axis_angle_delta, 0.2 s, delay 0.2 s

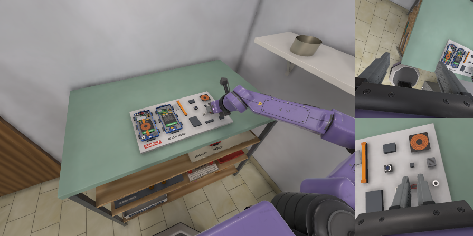R 530 -365 39, 63 1 -78, 1 -100 0, 17. L 506 339 384, 28 -18 -94, 17 -96 23, 94. Base. Head -22 48. Camera 123 -30 529, 62 -25 -74, -37 -93 0

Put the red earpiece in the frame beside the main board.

right position: 1.6 2.9 1.9; gripper: 1.5
left position: 0.0 0.0 0.0
